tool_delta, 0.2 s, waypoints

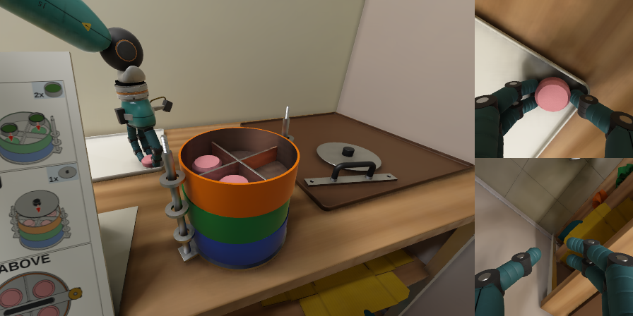R 442 117 97, 1 100 -1, -87 1 49, 30, tips 0 -24 145, 12 23 146, -12 23 147. L -216 239 411, 0 100 1, 74 0 -67, 36, tips 0 26 145, 12 -26 146, -12 -26 146. Base. Head 24 30. Camera 261, 0 50 87, 100 0 0

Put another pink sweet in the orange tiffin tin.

R500500500500500500501t500500500i500500500m500500500 L500500491500500499485t500491498i500506498m500506498 B500500500
